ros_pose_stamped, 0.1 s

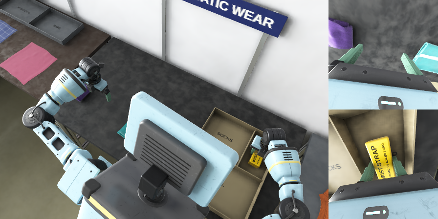R 644 -235 26, 3 0 -100, 8 -100 0, 49. L 409 571 106, 1 -1 -100, 8 -100 1, 110. Base. Camera 2 -144 1184, 42 31 -85, 60 -80 0
right_pose: {position: {x: 0.6437, y: -0.2349, z: 0.0260}, orientation: {x: 0.999, y: 0.043, z: 0.017, w: 0.001}}
right_gripper: {position: 0.0491}
left_pose: {position: {x: 0.4088, y: 0.5712, z: 0.1059}, orientation: {x: 0.999, y: 0.042, z: 0.004, w: 0.003}}
left_gripper: {position: 0.1100}
base: {forward: 0.0000, left: 0.0000, turn_left: 0.000}

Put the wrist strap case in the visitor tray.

right_pose: {position: {x: 0.6435, y: -0.2352, z: 0.0255}, orientation: {x: 0.999, y: 0.042, z: 0.018, w: 0.002}}
right_gripper: {position: 0.0353}
left_pose: {position: {x: 0.4053, y: 0.6222, z: 0.1019}, orientation: {x: 0.999, y: 0.051, z: 0.005, w: -0.001}}
base: {forward: 0.0001, left: 0.0002, turn_left: 0.000}
